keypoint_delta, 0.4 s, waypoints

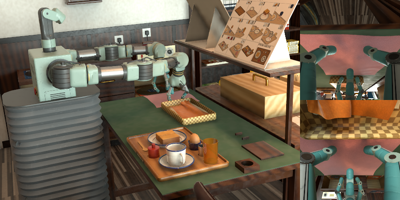R 97 664 2160, -11 93 35, -97 -18 17, 65, tips 0 -40 147, 35 20 146, -35 20 147. L 46 664 2325, 12 93 -35, 68 18 71, 65, tips 0 40 147, 35 -20 147, -35 -20 147. Base. Camera 702, -2 30 95, 100 6 0

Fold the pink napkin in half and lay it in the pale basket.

R500512502500500500500500500t500500500i500500500m500500500 L500514500497499497503501503t500500500i500500500m500500500 B500500500
